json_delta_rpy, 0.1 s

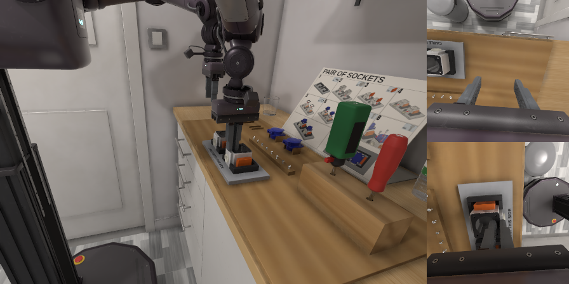R 466 -224 82, 1 0 -100, -100 5 -1, 7. L 510 54 151, -1 0 -100, 8 100 0, 60. Base. Camera 220 -673 317, 36 84 -41, 93 -37 5

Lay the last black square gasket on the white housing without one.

{"right": {"grip": 0.17}}
